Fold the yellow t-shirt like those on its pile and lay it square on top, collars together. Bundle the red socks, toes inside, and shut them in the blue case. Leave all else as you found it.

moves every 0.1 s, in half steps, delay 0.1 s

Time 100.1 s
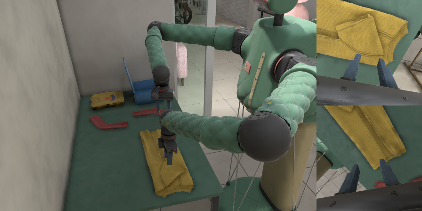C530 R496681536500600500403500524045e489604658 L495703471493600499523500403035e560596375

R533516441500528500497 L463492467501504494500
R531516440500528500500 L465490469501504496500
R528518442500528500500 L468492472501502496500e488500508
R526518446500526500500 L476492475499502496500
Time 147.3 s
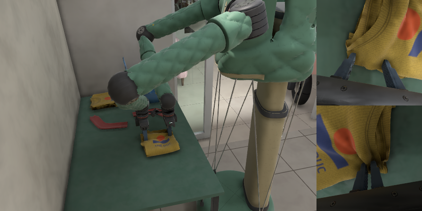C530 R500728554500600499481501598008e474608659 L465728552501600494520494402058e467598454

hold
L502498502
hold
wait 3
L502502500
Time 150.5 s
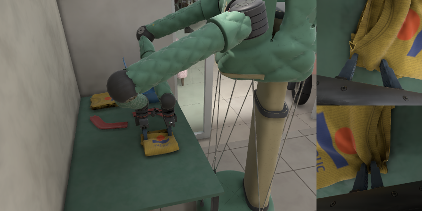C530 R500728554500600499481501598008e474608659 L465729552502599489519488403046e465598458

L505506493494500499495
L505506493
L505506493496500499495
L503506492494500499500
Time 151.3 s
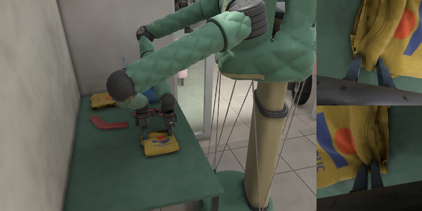C530 R500728554500600499481501598008e474608659 L465729550503599484519484403032e465598458

L503506494
hold
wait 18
L503506494496500501495
L503504492494500501500
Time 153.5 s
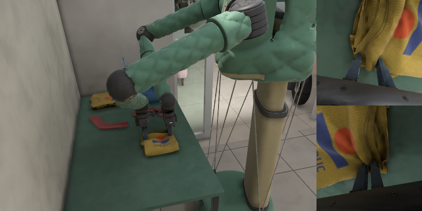C530 R500727554500600499481501598008e474608659 L465729550503599484519484403032e465598459

L505504493492500499490
L505506493
L503504492496500499494
L503504492
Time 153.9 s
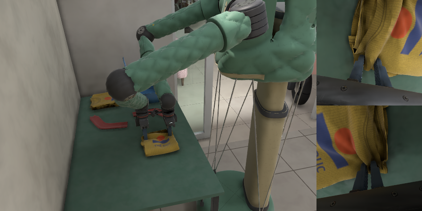C530 R500727554500600499481501598008e474608659 L465728549504598481519480404018e464598459

L503504492496500499494
L503504492
L503506494496502499493
L503504494496502499493
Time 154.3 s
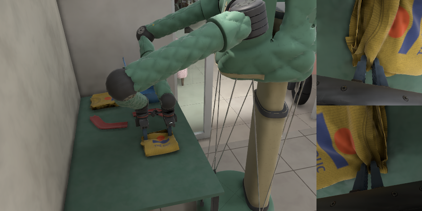C530 R500727554500600499481501598008e474608659 L466729548504598479519479404010e464598460

L503504494498500502495
L503504496500500502495
hold
hold
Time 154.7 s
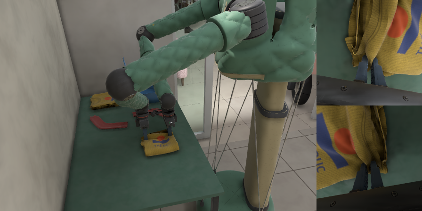C530 R500727554500600499481501598008e474608659 L466728547504598479519479404009e464597459

L502506498498500500500
hold
hold
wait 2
R504496501 L502502498500500500500
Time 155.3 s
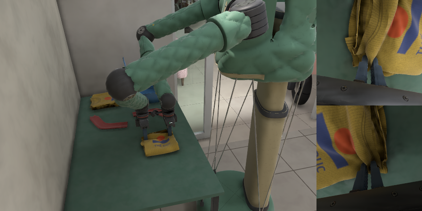C530 R500727554500600499481501598008e474608659 L466728547504598479519478404009e464598459

R504492501 L503496496504500501500
R502486500e493486495 L503490496506500501500
R502480498e492482497 L502482498508500501500
R504476499 L502474498511502504500
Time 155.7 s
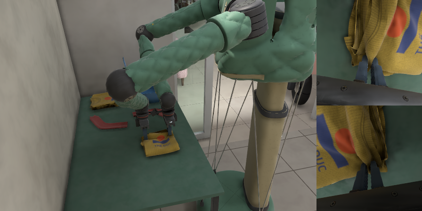C530 R500725554500600499481501598008e473606658 L466726547504598483519483403009e465596455

R504474501 L502472500513502504500
R504474501502498500500 L504472501514500502500
R504472501 L502470500512500502500
R504476499 L502474498512500502500
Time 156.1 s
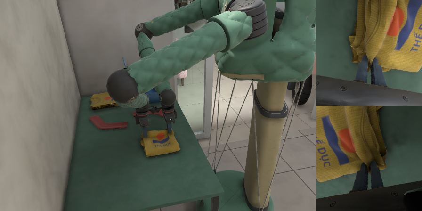C530 R500720553500600500480500598008e472603658 L466721546501600493519493402009e468593447

R504480501 L502478500512500502500
R502484500 L502482500508500501500
R502488500 L502488500504500501500
L502494500
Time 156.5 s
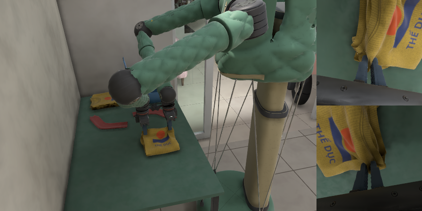C530 R501716553500600500480500598008e471601659 L466717546500600499520499402009e471592442

hold
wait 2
L502496502502502500500
hold
L502498500
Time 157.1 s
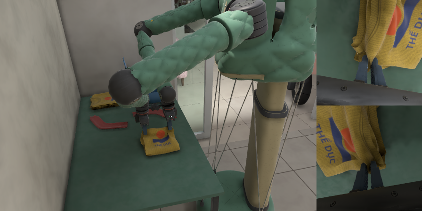C530 R501716553500600500480500598008e471601659 L466717546500600500519500402009e471591442

hold
hold
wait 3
R504492501 L502488500
R504486499 L500480500
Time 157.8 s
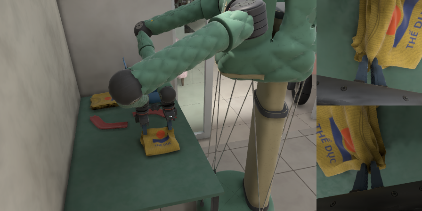C530 R501716553500600500480500598008e471601659 L466717546500600500519500402009e471591441

R503474496e494484499 L500470498
R503462496e492476499 L501460494
R503452494500498498500e490466500 L499450492500498502500
R501446494e490464500 L500444490
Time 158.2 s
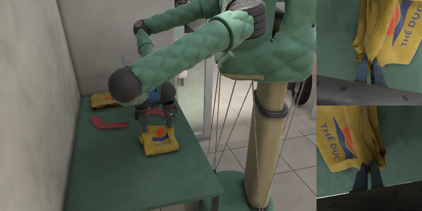C530 R501708552500600500480500598008e470596659 L466708544500600500520500402009e472586438

R499440492500498500500e490462500 L500438490500498500500
R499434492500496500500e490458500 L500434490
R499432492e490454500 L498432487500498500500
R499434492500496500500e492458501 L500432488500496500500
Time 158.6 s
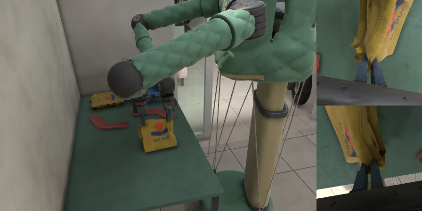C530 R500696550500600500478500598008e467587658 L465696542500600500521500402009e474578432

R499436494500496500500e493460503 L500436490500496500500
R499440496500496500500e494458501 L498440489500496500500
R497446495500496500500 L498446489500496500500
R497452495500496500500 L495452491500496500500e506470489
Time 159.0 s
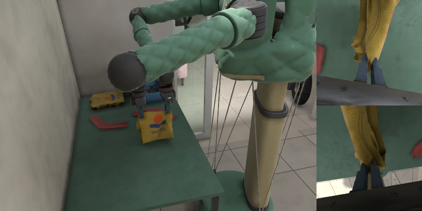C530 R499683548500600500475500597008e466577658 L464683539500600500524500403009e477570427

R494464497500496500500 L497462493500496500500e503476494
R494474501500496500500 L495472495500496500500e505490493
R493482505500494500500 L492482497500496500500e502496498
R491486506500492500500 L490486498500494500500e500496500
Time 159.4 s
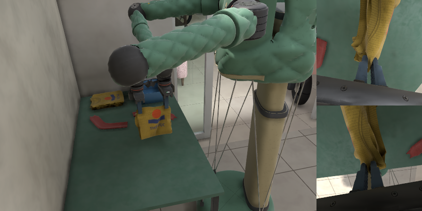C530 R497676547500600500472500596008e466572659 L463676537500600500527500404009e478566425

R486492512500492498500 L489490502500492500500
R479490515502490498500 L485490503502490500500
R476490518502488498500 L483490505502488498500
R474490522502488498500 L479490506502488498500
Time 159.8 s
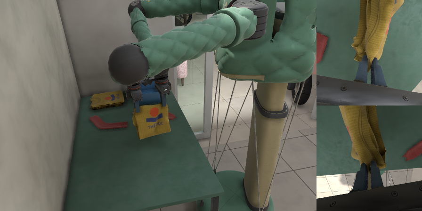C530 R493674549501600501466500594008e466569662 L459674537500600501534501406009e479566424

R471492525500486498500 L474490510502486500500
R467492527500484498500e506480523 L474490512500484498500
R462492530502482498500 L472492511500482498500
R460492534504482499500 L469492513502482498500
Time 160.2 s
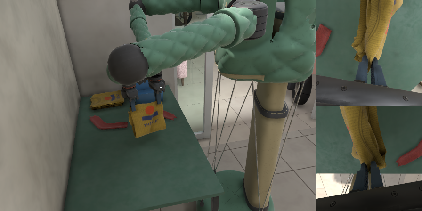C530 R484673556502600502454499589008e467564667 L452673539502600502546501411009e477565426

R459492535503482496500 L469492515505482497500
R455490537503480496500 L467490516503480496500
R453492538503478496500 L466492518503478496500
R452492542503478496500 L466492520503478496500
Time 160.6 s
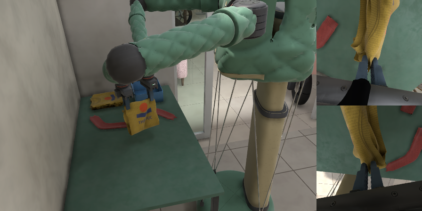C530 R475672562504600504443499582008e469561674 L446672542504600505557502418008e476566428

R450494544503478496500e508484522 L466492522503478496500
R447494546503478496500 L465492524503478496500e481504527
R447492546503478494500 L467492525503478496500
R447492546503478494500 L465490526503478496500
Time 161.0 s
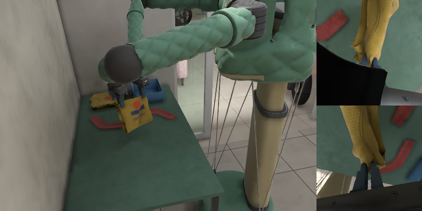C530 R461670573507599507429500570008e472557680 L436670547507599508571501430008e472567433

R447496548503478494500 L467494527503478494500
R445494549503478494500 L469492529501476494500
R445494547503476494500e506500513 L470492531501476494500
R447494548503476494500e503500507 L468492533503478494500e476510543
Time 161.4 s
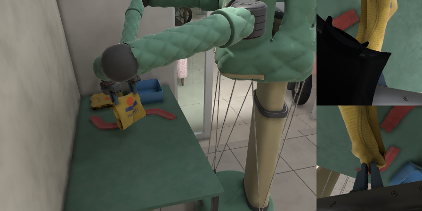C530 R450670582510599510419502559008e474555685 L429670553509599511581499441008e469569438

R449494548503478494500e505504509 L470494533503478494500e479510541
R449494550503480494500e501506504 L471492536501478494500
R451498548503480492500e501514504 L475496536501478492500
R453494547501480494500e500510500 L475492538503480494500
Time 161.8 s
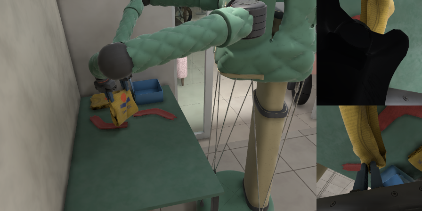C530 R438669592513598514411506545008e475555687 L422669560513598514589495455008e465569446

R457496547501480494500 L479496537501480494500
R459494548501480494500 L481494537501482492500
R461494546503482492500 L483494538501482492500
R466498545503484492500 L485496538501484494500e482514548
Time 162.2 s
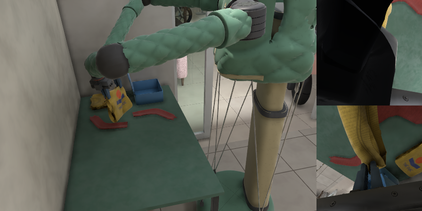C530 R427669602516597517406510531008e476555690 L417669568516597518594490468008e462573452

R470496545501484494500 L487494538501484494500
R474496544501486494500 L491496539501486494500
R480498543503488494500 L495498540501488494500
R482496544503488494500e497514495 L495496540501488494500
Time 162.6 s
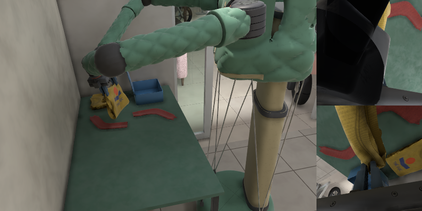C530 R420669613520596520403516520007e477556692 L414669578519596520597485479008e459574460

R484498544501490494500e497512495 L497496540503488494500
R488498545501490494500e497512495 L501496543503490494500
R490498547503490494500 L501498543501490494500
R487498549503490494500 L500496547501490492500
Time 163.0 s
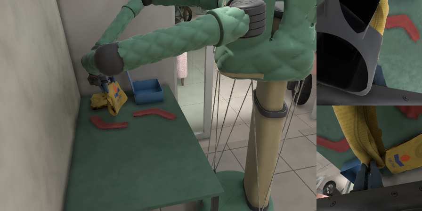C530 R417669622522595522403520514007e479556694 L413669586522595523597481486008e457576467

R487498551503492492500 L499496551503492492500e486520558
R488500555503492492500 L499498553503492492500
R486498556503490492500e497516495 L499498553501490492500
R486498556503490492500e497510493 L499498555501490492500
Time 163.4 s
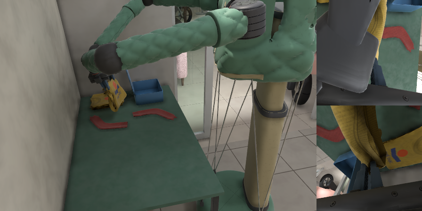C530 R413669633526593526403525508007e480556697 L412669598526593526597476491008e455578477

R488500557503490492500e494518491 L498498557503490492500
R488500555503492492500e495526493 L499500555503492492500
R486496558503492492500e492518488 L496494556501492492500
R488502559504492490500e492520486 L501502555501492492500
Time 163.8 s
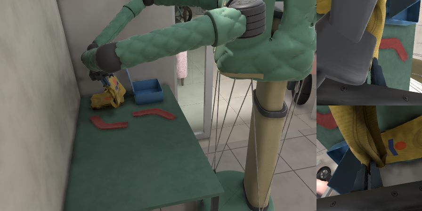C530 R410670646530591529405531502007e482557699 L411669611530591529595470497008e453582489

R486496556503492492500e490522486 L498496557503492492500
R488500555503492492500e490526486 L497498554503492492500
R488500555503492492500e492524486 L497498552502492490500
R489496553503494492500e489524484 L497496550501494492500
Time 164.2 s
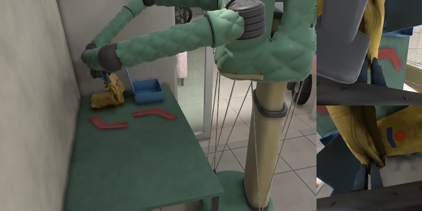C530 R406670659534588532407537498007e483558701 L410670624534588533593464501008e452585500

R491500551503494492500e485526481 L499500551501494492500
R490498547501494492500 L498498546501494492500
R490498543501494492500 L499500542503494494500
R493500541503494494500 L499498540503494494500
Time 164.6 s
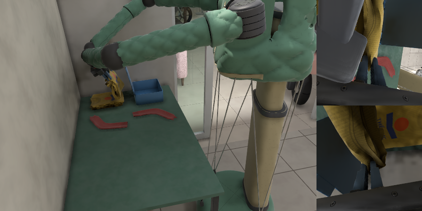C530 R403671671538586535410543494007e483560701 L409670636538586535591458505008e453589512

R493498539503496494500 L498496536501494494500
R494496535503496494500 L500498535501496494500e509518575
R494498532503496496500 L499498530501498496500
R495498528503496496500e483522471 L499496526501496496500
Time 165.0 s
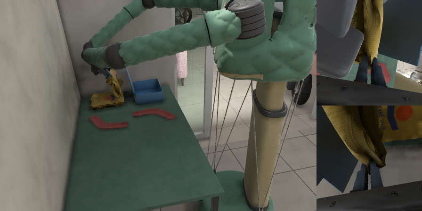C530 R401671680541583537412547492007e483561701 L408671645541583537588454507008e454591521

R496498522501496496500 L500498520501496496500
R497496516 L500498514
R500498512502498498500 L501496508500498498500
R501496508 L503494505
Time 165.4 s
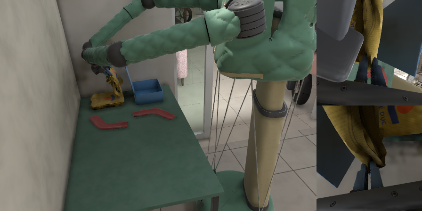C530 R400672685542582538413548491007e482562701 L407671650542582538587452508008e455592526

L502496500
hold
hold
hold
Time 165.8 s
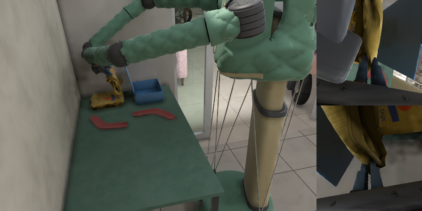C530 R400672685542582539413549491007e482562701 L407671650542582538587452508008e455592527

hold
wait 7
R504498499 L505498497
R506500501500500498500 L507500497
R510504502 L508504499
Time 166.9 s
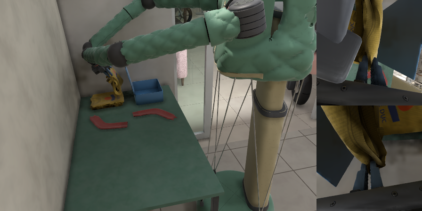C530 R400672685543582539413549491007e482562701 L408671650542582538587452508008e455592527

R512508502 L510508502
R513512504500498498500 L514512502
R515514507 L514516502502498500500
R517516507500500498500 L516518503
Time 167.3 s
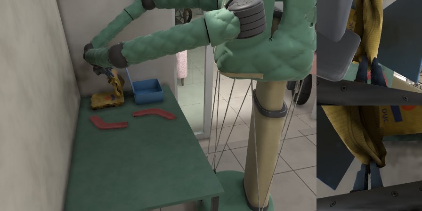C530 R402676687543581539414550491007e483564702 L410675652542582539587452509008e456595527

R517518505e492544486 L516520503
R515520505502500498500e496558489 L514520502
R515522507e494556487 L514522502500498502500
R515520507500500498500e489540480 L514520502
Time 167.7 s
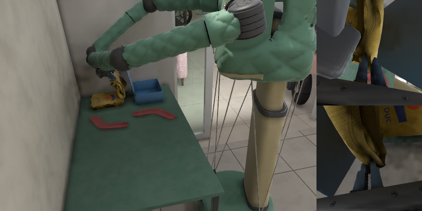C530 R405681688545581539415551492007e485570704 L413680653541582539587452509008e457598527

R513520504 L514520500
R510518502 L510518500
R506516501 L506518499502498502500
R502516498 L500516498501498504500
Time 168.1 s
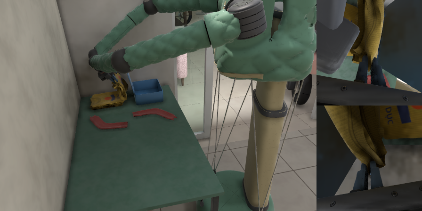C530 R407686689545581539415552492007e485572704 L414686654539583540588454509008e458601528

R498516498 L497516495499498504500e510514536
R492516497 L493514495499498504500
R489516496 L487514494501498506500
R485516495499498504500 L485516493498498510500
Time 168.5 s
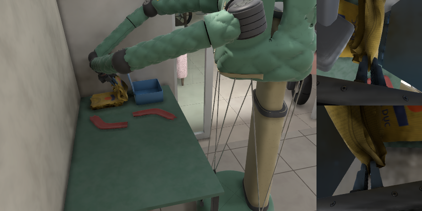C530 R405690689545581538415552492007e484576701 L412690653536584540589456510008e458602529

R481516495 L483516493498498510500
R481516495501498504500 L479514492498498510500
R479516492501498506500 L477516492498496512500
R475514494499498506500e477536447 L475514492498496512500
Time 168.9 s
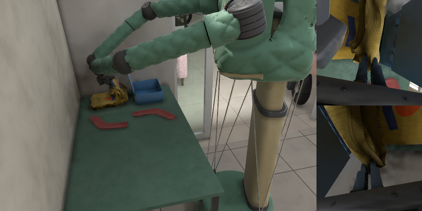C530 R400695688542582538413548491007e482580697 L407695652529587539593464512008e458603530

R475516494499498506500 L475514492500498512500
R477516494499498506500 L475516490500498512500
R479516494499498506500 L475516490498496512500
R479516494499498508500 L479516492498496512500
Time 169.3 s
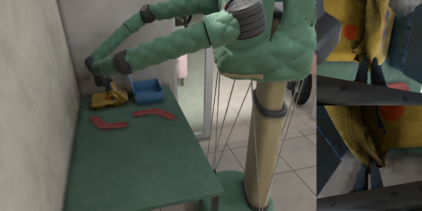C530 R394699686538584538411545489007e480584692 L401699651521590539595472514008e459604531

R481516495499498508500 L481516493498498510500e515516543
R482518497501498508500 L481516493498498510500e516518546
R481520495500498510500 L481518493500498510500e517522544
R481520495498498514500 L483522493500496510500
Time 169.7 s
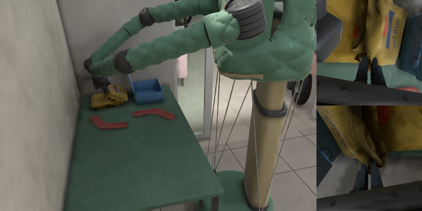C530 R389704686532587537409539488007e479587688 L396704650514591539597478515008e460604534

R481522495497498516500 L479522490500496510500
R480522497497496516500 L479520490500498510500
R481524495497496518500 L481522491498498510500
R483520495497496518500 L483520493499498508500
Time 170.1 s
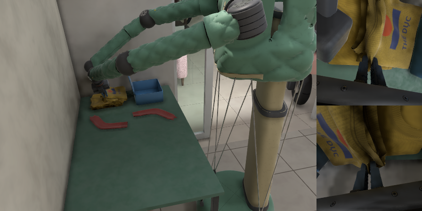C530 R384711684520592535405526485007e479590689 L391711649507592539598486516008e461607536

R483518495497496516500 L483518493501498508500
R485516495497498516500 L487516492501498508500
R489514496498498514500e489532468 L489512492499498506500
R492508497500498510500 L493506493499498504500
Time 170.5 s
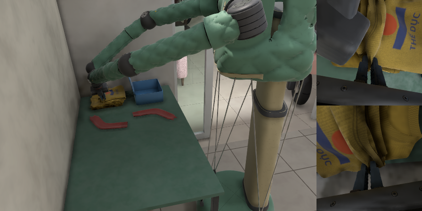C530 R380715684511594533403517483007e480592689 L388714649504592539598489517008e463610539

R494504497501498506500 L495504493499498504500
hold
R502500500500500502500
R502500500
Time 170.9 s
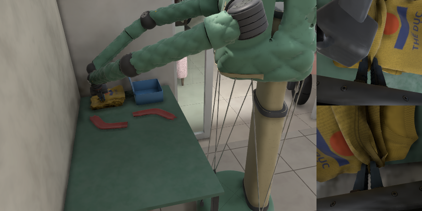C530 R380715683508594533403515483007e480592689 L387715648502592539598490518008e464611540

hold
hold
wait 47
R502498500 L503496496499500504500
R502494500501500504500 L503492496
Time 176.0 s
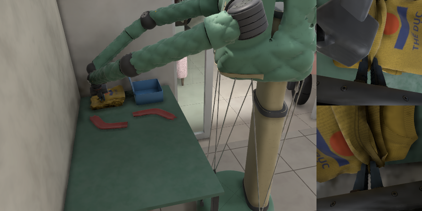C530 R379715683508594533403515483007e480592689 L387715648502592539598491518008e463611540

R502490498501500506500 L503488496497498506500
R502486498499498508500 L503484496497498508500
R502482498498498510500 L501480496497498508500
R502478498500500510500 L501478494496498510500
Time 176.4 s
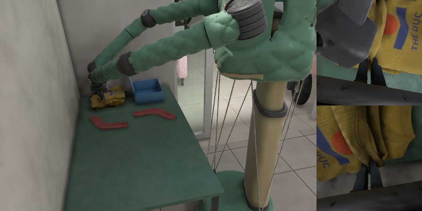C530 R379713683503595532402510482007e481589693 L386713648498593537598495519008e462608538

R504476499500498510500 L503478494496498510500
R503478496498498510500 L503476496496498510500e501490527
R502480500498498510500 L503478496496498510500
R502484498498498510500 L501482496496498510500
